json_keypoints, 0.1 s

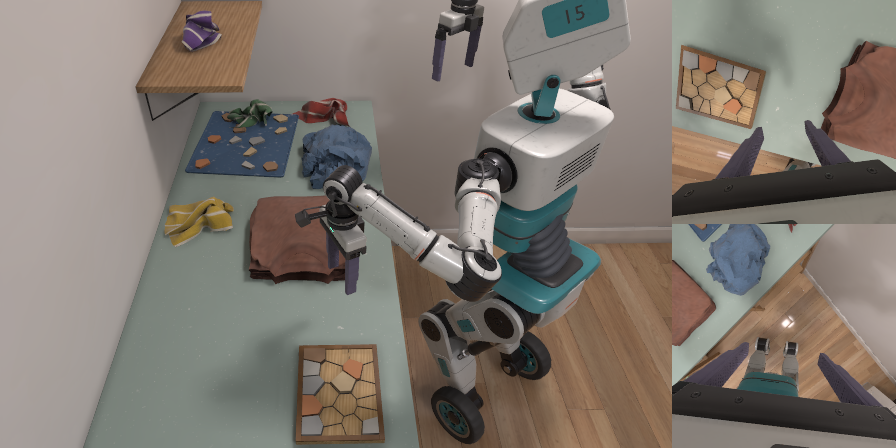R 370 -30 374, 0 0 -100, 0 -100 0, 128. L 116 596 163, 0 0 -100, 97 -24 0, 76. Base. Camera -509 1136 1060, 57 -48 -67, -64 -77 0
{"right": {"points": [369.3, -29.6, 494.2, 369.7, 44.5, 374.2, 369.6, -103.5, 374.1]}, "left": {"points": [115.7, 596.4, 282.7, 162.7, 584.5, 162.8, 69.0, 607.3, 162.6]}, "base": [0.0, 0.0, 0.000]}

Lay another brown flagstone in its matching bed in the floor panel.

{"right": {"points": [371.0, -29.8, 493.6, 371.1, 44.3, 373.7, 371.0, -103.7, 373.5]}, "left": {"points": [117.4, 596.0, 282.7, 164.0, 584.2, 162.6, 70.3, 607.0, 162.7]}, "base": [42.0, -2.1, -0.088]}
